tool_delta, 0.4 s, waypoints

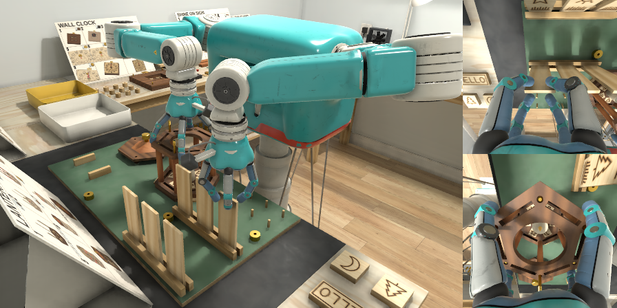R -102 389 773, 1 100 0, -100 1 1, 126, tips 0 -80 119, 81 0 118, 0 81 118, -81 0 118. L 3 381 536, 1 100 0, -100 1 2, 30, tips 0 21 123, 21 0 123, 0 -21 123, -22 0 123. Base. Camera 524, 1 48 88, 100 -2 0

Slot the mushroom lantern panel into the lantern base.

R500500500499499500500t500498499i503500499m500503499r498500499 L501500500499499500470t500486495i482500493m500518493r516500494 B499500500
